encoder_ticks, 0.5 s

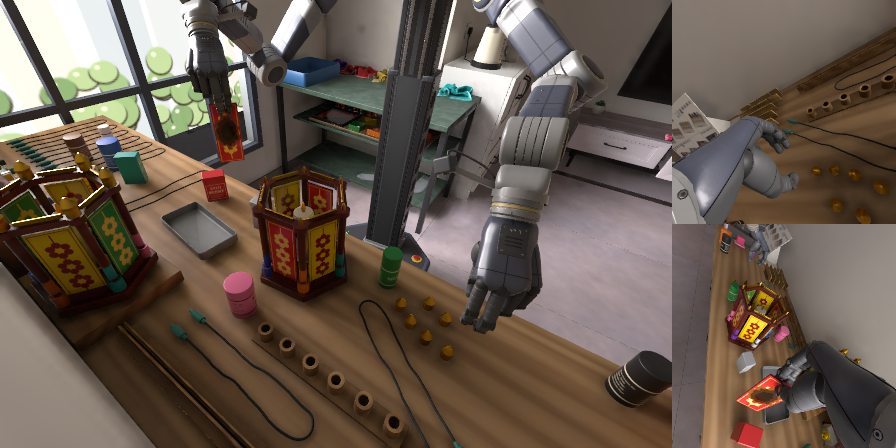R joints 42 46 -34 90 55 -97 -34, 529 -245 1052, 0 0 -100, 70 71 0, 0, tips 15 39 123, 23 50 125, 6 51 125, -10 43 56, -22 42 51. L joints 39 64 -70 49 46 -51 21, 687 353 929, -1 0 -100, -98 -18 1, 37, tips 15 -21 125, 23 -73 125, 6 -73 125, -10 -40 66, -22 -39 59. Torso joints 666. Base. Camera 1035 294 1307, -69 -34 -64, -47 88 4
2524,2575,1663,3071,2670,945,1665,0,15,39,123,23,50,125,6,51,125,-10,43,56,-22,42,51,2497,2774,1248,2603,2566,1465,2285,37,15,-21,125,23,-73,125,6,-73,125,-10,-40,66,-22,-39,59,666,0,0,2048

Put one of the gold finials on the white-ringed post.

2524,2575,1663,3072,2670,945,1666,0,23,88,87,14,17,102,3,24,105,-10,43,55,-21,41,52,2418,2699,1267,2421,2560,1629,2225,37,15,-21,125,23,-73,125,7,-73,124,-10,-40,66,-22,-40,59,666,0,0,2048
